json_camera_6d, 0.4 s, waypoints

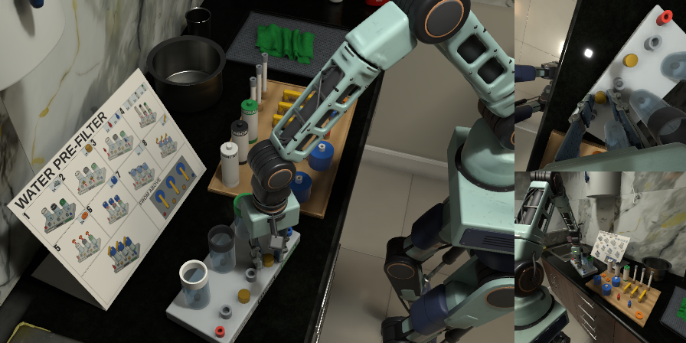R 23 172 1203, 0 65 76, -93 28 -24, 34. Base. Camera 1082, 0 -66 -75
{"arm": {"position": [0.023, 0.172, 1.203], "rotation": [0.367, 0.705, -0.607, -0.930, 0.276, -0.242], "gripper": 0.034}, "base": [0.000, 0.000, 0.000]}

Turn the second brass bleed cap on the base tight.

{"arm": {"position": [0.024, 0.172, 1.203], "rotation": [0.942, 0.253, -0.220, -0.335, 0.711, -0.618], "gripper": 0.034}, "base": [0.000, 0.001, 0.000]}
